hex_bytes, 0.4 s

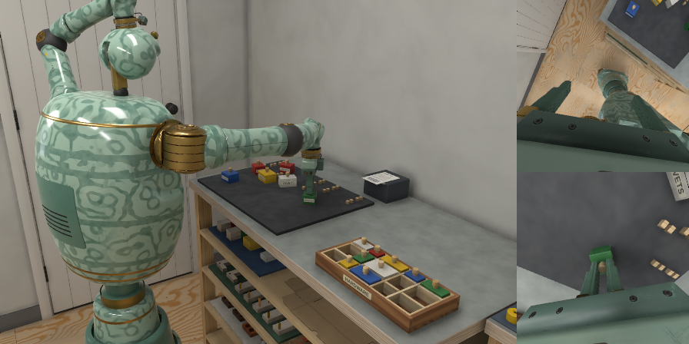R 174 617 1504, 1 100 -1, 24 1 97, 14. L -404 195 1528, 6 100 7, 78 0 -63, 110. Base. Camera 680, 0 34 94, 100 1 0

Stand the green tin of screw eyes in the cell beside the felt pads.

7FE8077D0800800800FFF800800800800800800000800800800
